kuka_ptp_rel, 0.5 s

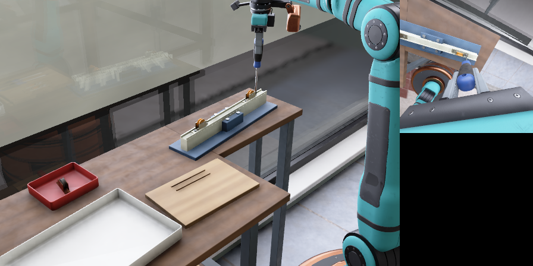R joints 11 2 92 0 86 126, 671 -115 228, 0 0 -100, 68 -73 0, 31. Camera -470 968 817, 70 -51 -50, -60 -80 -1

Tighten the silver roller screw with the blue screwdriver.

PTP_REL {A1 0.06, A2 -0.06, A3 -0.88, A4 0.34, A5 1.19, A6 15.33}
GRIP(21.6)
